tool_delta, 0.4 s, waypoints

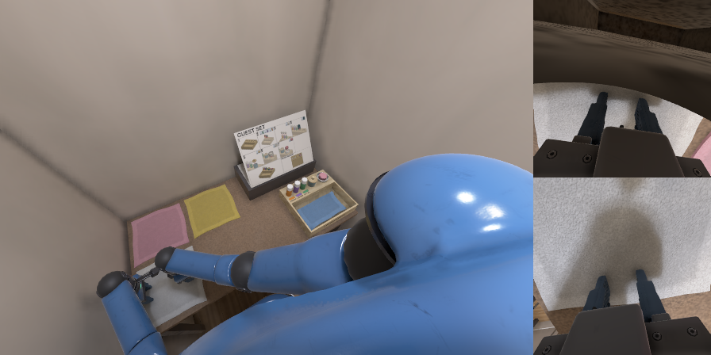R -340 888 182, 0 100 0, -49 0 87, 38. L -486 889 106, 0 100 0, -49 0 87, 40. Base. Camera 911, 0 78 63, 100 0 0

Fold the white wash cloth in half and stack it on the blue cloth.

R501499504500500500500 L500500504500500500500 B500500500
